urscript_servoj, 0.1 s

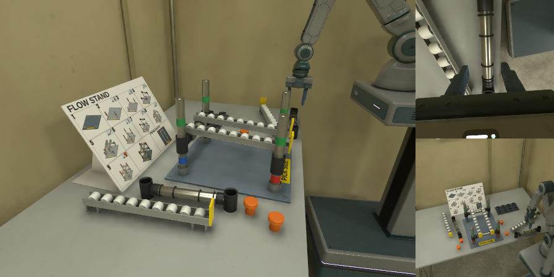R joints 15 34 4 131 -11 14 96, 424 -70 880, 0 0 -100, -99 12 0, 54. Torso joints 590. Base. Camera 672 1102 1227, 13 -89 -43, -99 -14 0
servoj([0.2552, 0.5995, 0.0770, 2.2916, -0.1876, 0.2513, 1.6804])
rq_move(129)
set_torso([0.590])
set_base([0.000, 0.000, 0.0000])

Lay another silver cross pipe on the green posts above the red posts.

servoj([0.2549, 0.6530, 0.0535, 2.2868, -0.1755, 0.1998, 1.6925])
set_base([0.000, 0.000, -0.0001])
